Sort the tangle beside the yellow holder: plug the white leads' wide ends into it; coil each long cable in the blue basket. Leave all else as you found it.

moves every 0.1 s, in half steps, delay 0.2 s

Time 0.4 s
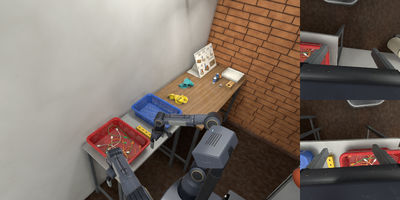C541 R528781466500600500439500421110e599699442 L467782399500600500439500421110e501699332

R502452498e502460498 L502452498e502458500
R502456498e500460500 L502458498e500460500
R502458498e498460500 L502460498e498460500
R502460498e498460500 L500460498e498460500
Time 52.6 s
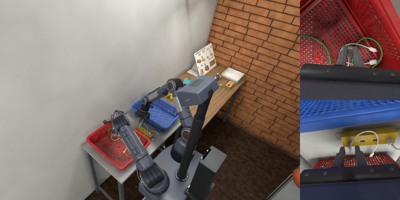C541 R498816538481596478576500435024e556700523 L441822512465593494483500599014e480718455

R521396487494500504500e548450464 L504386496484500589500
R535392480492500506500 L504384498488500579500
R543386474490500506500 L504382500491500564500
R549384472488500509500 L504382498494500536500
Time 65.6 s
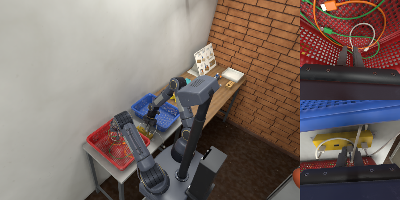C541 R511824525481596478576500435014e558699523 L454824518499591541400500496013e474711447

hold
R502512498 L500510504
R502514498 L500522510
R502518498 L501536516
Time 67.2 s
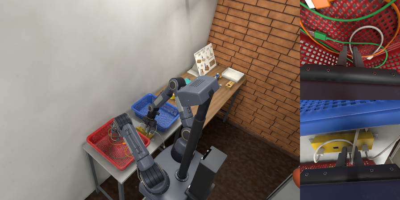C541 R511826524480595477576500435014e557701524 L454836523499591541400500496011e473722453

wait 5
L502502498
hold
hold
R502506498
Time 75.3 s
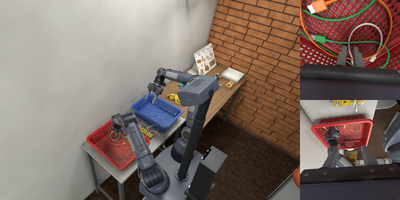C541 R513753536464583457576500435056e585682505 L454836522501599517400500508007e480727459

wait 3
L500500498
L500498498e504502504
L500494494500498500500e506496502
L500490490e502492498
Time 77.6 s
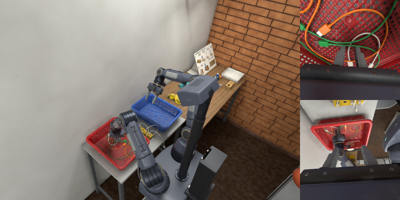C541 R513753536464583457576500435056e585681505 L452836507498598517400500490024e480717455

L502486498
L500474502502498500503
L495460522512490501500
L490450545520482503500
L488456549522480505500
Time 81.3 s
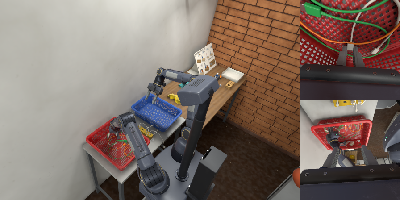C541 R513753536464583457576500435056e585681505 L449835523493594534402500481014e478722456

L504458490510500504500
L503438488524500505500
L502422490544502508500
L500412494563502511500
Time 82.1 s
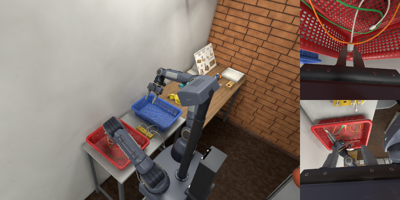C541 R513753536464583457576500435056e585682505 L449810521485563576402499481014e453714423

L502392496558500509500
L502390496536500506500
L502396500516500503500
L502398500
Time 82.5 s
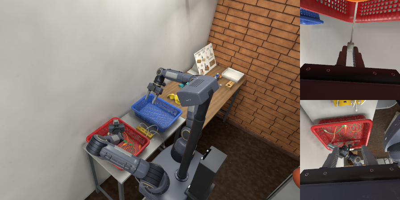C541 R513753536464583457576500435056e585682505 L449786520481519596402500481014e443721408

L502396500
L502398500
L502420500
L502444498
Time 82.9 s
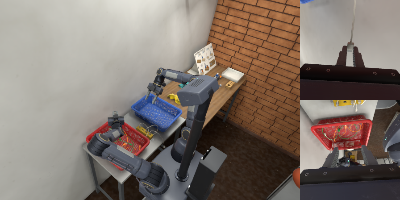C541 R513753536464583457576500435056e585682505 L450763521481515597402500481014e451705401

L500472498
L500490498
hold
hold
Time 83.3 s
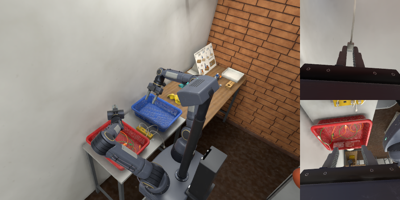C541 R513753536464583457576500435056e585682505 L450753521481515597402500481014e455701399

hold
hold
hold
L502500498
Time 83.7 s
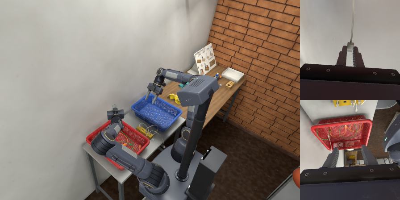C541 R513753536464583457576500435056e585682505 L450753521481515597402500481014e455701399

hold
hold
hold
hold
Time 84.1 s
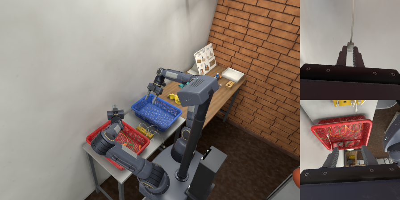C541 R513753536464583457576500435056e585682505 L450753521481515597402500481014e455701399

hold
hold
R500498496504500496500 L512500499499502484500
R498496494508500494500 L524500501498502462500
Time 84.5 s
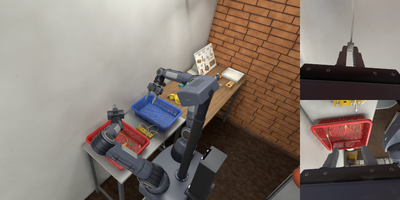C541 R513753536464583457576500435056e585682505 L450753521481515597402500481014e455701399

R496496492510500494500 L540500502493500436500
R498496492510500494500 L554502503488500416500
L560502503486496409500
R500498498 L560500503484494407500
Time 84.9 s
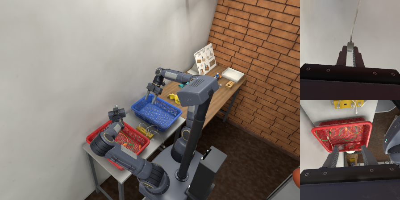C541 R512752535468587462576500435056e585681503 L456754521488524596408534480014e454701397

L562500503480492407500
L564502503476488407500
L564510503474486407500
L566518501470484407500
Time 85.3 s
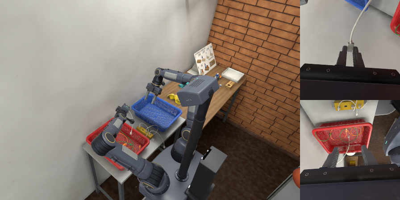C541 R512752535468587463576500435056e585681503 L470755522506540591454582467014e458697399

L564530501466482409500
L564536501462480412500
L562538501458478416500
L560538501456478420500
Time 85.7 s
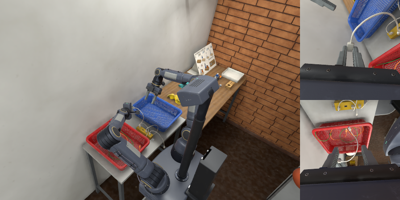C541 R512752535468587463576500435056e585681503 L484760523527550582521580444014e463694407

L560538501454478422500
L558536499452478424500
L544526498461484444500
L530516499474490465500
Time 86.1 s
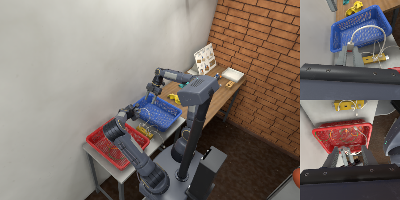C541 R512752535468587463576500435056e585681503 L497768524547553570568529432014e468695418

L516508497487494483500
L504502496496498494500
L500498496
L500498498
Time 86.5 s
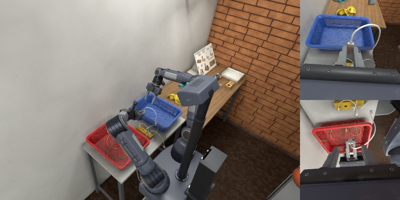C541 R512752535468587463576500435056e585681503 L503772524555553565576500435014e469696422

hold
hold
hold
hold
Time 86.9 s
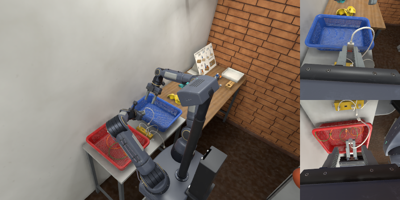C541 R512752535468587463576500435056e585681503 L503772524555553564576500435014e469696422

hold
hold
hold
hold
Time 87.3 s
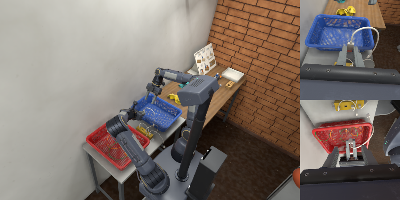C541 R512752535468587463576500435056e585681503 L503772524555553564576500435014e469696422

hold
hold
hold
hold
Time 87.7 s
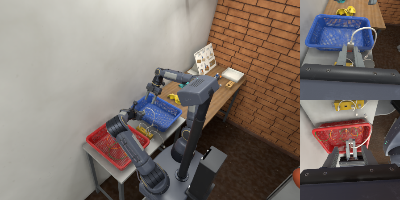C541 R512752535468587463576500435056e585681503 L503772524555553565576500435014e469696422

hold
hold
hold
hold
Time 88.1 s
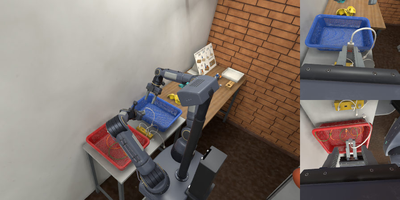C541 R512752535468587463576500435056e585681503 L503772524555553565576500435014e469696422

hold
hold
hold
hold
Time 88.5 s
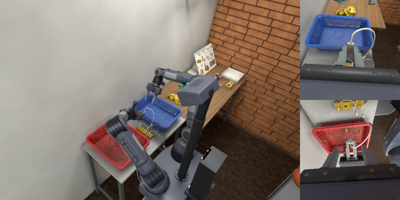C541 R512752535468587463576500435056e585681503 L503772524555553565576500435014e469696422

hold
hold
hold
R493512488498500500500
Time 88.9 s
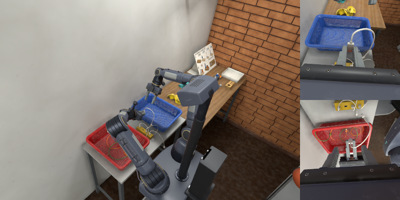C541 R512752535468587463576500435056e585681503 L503772524555553565576500435014e469696422

R487526479496500502474
R479540469496500504500
R474550463494500504500
R477550469
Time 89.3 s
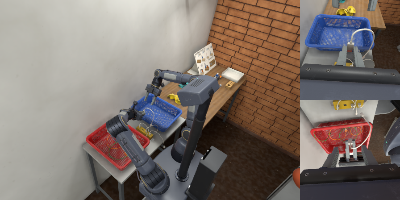C541 R510756532467586461576500435056e584681505 L503772524555553565576500435014e469696422

R481542477
R487530481500500502500
R491520486
R496512492
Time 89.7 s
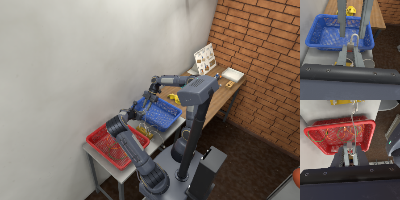C541 R505767526466585459576499435030e581683507 L503772524555553565576500435014e469696422

R498506494
hold
hold
R500500498500502500470
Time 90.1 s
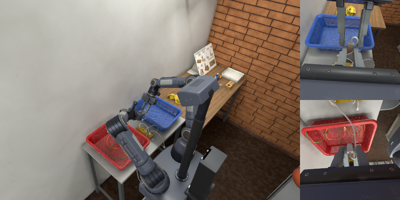C541 R504769525466585459576500435030e580683507 L503772524555553564576500435014e469696422

hold
hold
hold
hold
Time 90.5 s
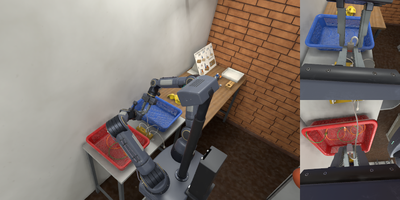C541 R504769525466585459576499435022e580683507 L502772524555553565576501435014e469696422

hold
hold
hold
L502498498500500500516
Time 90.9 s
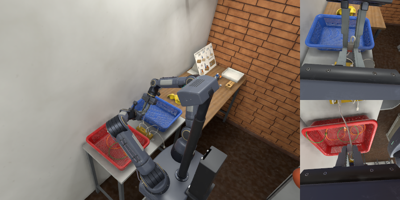C541 R504769525466585459576499435015e580683507 L503772524555553564576501435014e469696422

hold
hold
hold
hold
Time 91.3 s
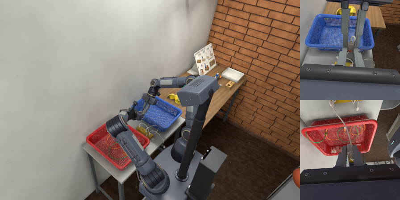C541 R504769525466585459576500435015e580683507 L503772524555553564576501435023e469695422

hold
L496496494
R502500498 L489488484
R502512498504498498500 L479478469500500500530
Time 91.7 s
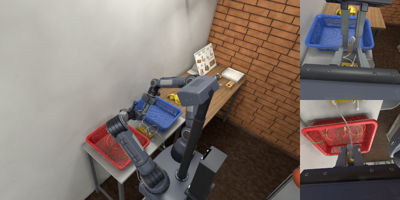C541 R504770525465585460576500435015e580683507 L503772524555553564576500435030e469695422

R502536498508498496500 L464470450502500498500
R500562498510500492500 L451468430
R500586500514500489500e457514514 L440470413504500498500
R502600500517500487500 L436474405506500496500
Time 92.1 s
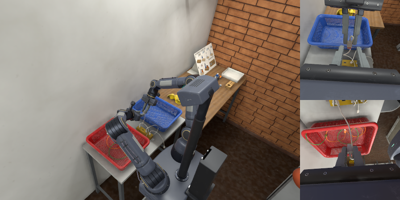C541 R504776525468587462576500435015e577684509 L496767516555552565576500435031e469691411

R502604500519500485500 L431478401508500494500
R502598504517500487500 L435480403508500496500
R502596510514500491500 L433480401506500496500
R501584514508500496500 L435480403506500496500
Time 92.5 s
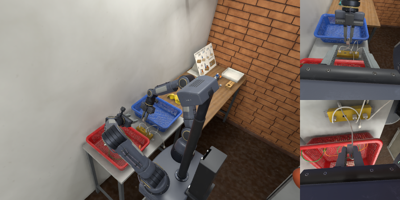C541 R504797525478594473576500436015e565689513 L482762495557547568576501435060e469688393

R501574518504500498500 L433480401508500496500
R499558520 L433480401508500496500
R499540516 L437480403506502496500
R500526510 L435480401506502496500
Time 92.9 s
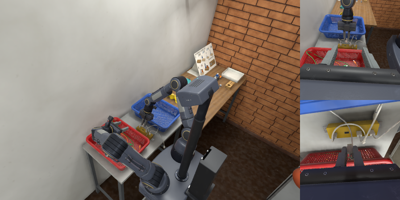C541 R504816529481596478577500436015e556698520 L467757474557542570577502436060e472686382

R502510502 L433480403506500494500
L433480401506500494500
L435480403508500496500
L433480403508500496500
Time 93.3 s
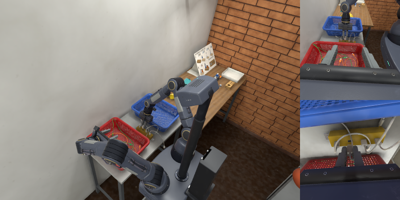C541 R504821531481596478577500436015e555700523 L452753453559536572577502436060e472687376

L431480399506500496500
L431480399506500496500
L433480403508500496500
L444484419506500496500
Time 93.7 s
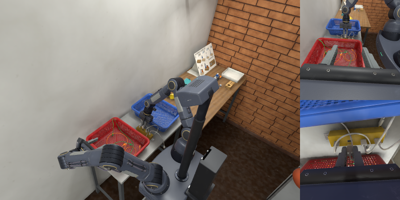C541 R503820531481596478577501436015e555700523 L437748431559531574578503437060e467691372

L459488440504500496500e471532477
L476492463e481526473
L493496484502500500500
hold
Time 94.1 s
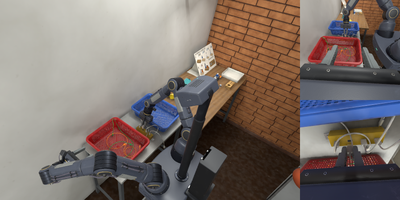C541 R503820531481596478577501436015e555700523 L426745415560526575578503437060e461698367

hold
hold
L502498500
hold
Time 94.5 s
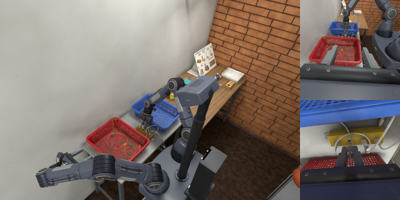C541 R503820531481596478577501436015e555700523 L425745414560526576578503437060e461698367

R502498502
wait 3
R504504500
R504508500500502500500
R504512500
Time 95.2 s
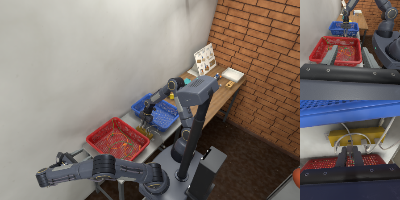C541 R503820531481596478577501436015e555700523 L425745414560526576578503437060e461698367

R504514500
R504512500500500498500
R502508500
R502508500
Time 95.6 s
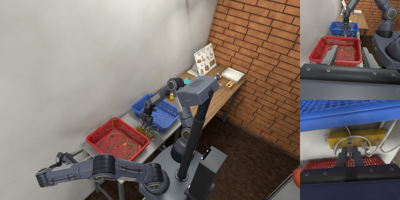C541 R504823531481596478576500435015e554702524 L425745414560526576578503437060e461698367

R502508500
R502510500
hold
hold
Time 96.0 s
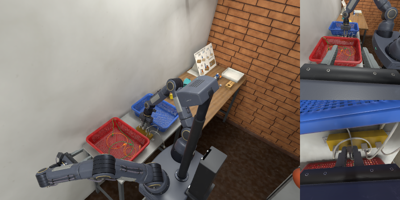C541 R504824531482596478576499435015e553703524 L425745414560526576578503437060e461698367

R500510502
R500512500
R500514500
R500518500
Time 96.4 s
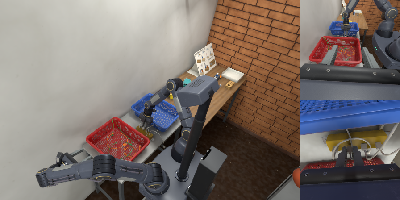C541 R504825531482596477576499435015e553703525 L425745414560526576578503437060e461698367

R500520500
R502522500
hold
R502516500
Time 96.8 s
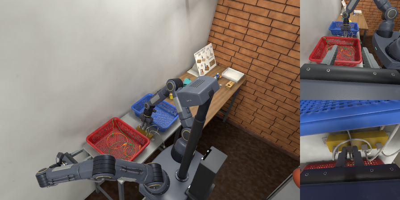C541 R504826531482596478576500435015e553704525 L425745414560526576578503437060e461698367

hold
hold
hold
hold
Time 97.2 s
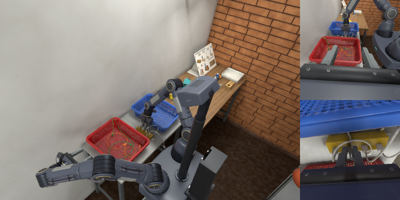C541 R504826531482596477576499435015e553704525 L425745414560526576578503437060e461698367

hold
hold
hold
hold
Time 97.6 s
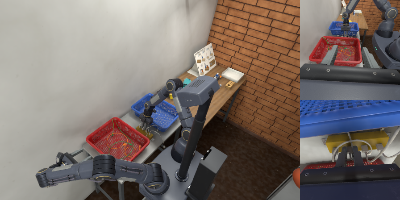C541 R504826531482596477576499435015e553704525 L425745414560526576578503437060e461698367

hold
hold
hold
hold
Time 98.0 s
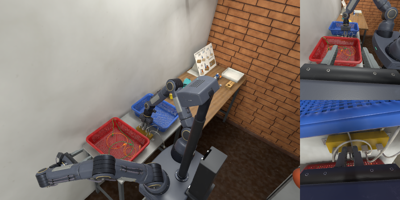C541 R504826531482596477576499435015e553704525 L425745414560526576578503437060e461698367

hold
hold
R502508500
R502502500502500502510
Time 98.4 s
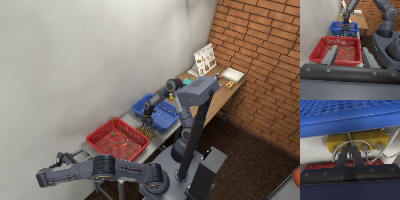C541 R504826531482596477576499435015e553704525 L425745414560526576578503437060e461698367

R500500500
hold
hold
hold
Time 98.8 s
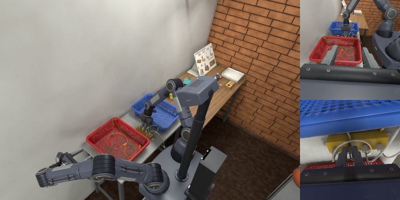C541 R504826531481596477576499435015e553704525 L425745414560526576578503437060e461698367

hold
R504498500
R504492502
R506480504
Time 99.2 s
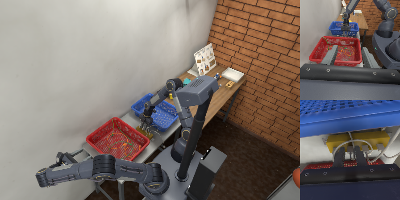C541 R504826531481596478576500435025e553704525 L425745414560526576578503437060e461698367

R508460506e509474480
R508440506e517464471
R504424502e527458469
R498418498500498498488e528458465
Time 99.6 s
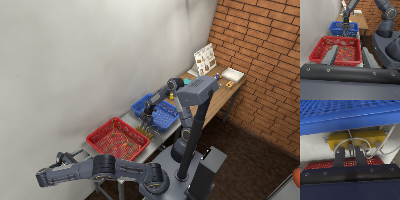C541 R505820532481596478576500435025e556698521 L425745414560526576578503437060e461698367

R479426483504494498500
R456442464508488500500
R429464443510480498500
R407478428512474497500
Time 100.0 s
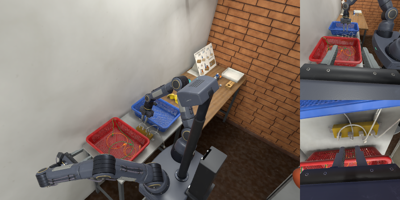C541 R502803530482596480578501437025e559691513 L425745414560526576578503437060e461698367

R402486424514472497500
R402486422514472497500
R402486420514472495500e419516446
R404486424512472495500e421524444
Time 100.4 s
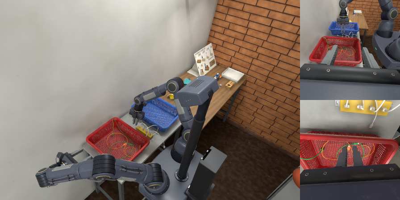C541 R481799514488598486589504454013e545692504 L425745414560526576578503437060e461698367

R404486422512470495500
R406488426512472495500
R404488424510472496500
R411494428510474494500
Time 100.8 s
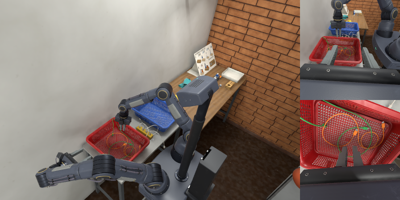C541 R459796497495600494597503475013e527698491 L425745414560526576578503437060e461698367

R429516443508480496500
R452542462504486498500
R477566485502492500500
R494586496
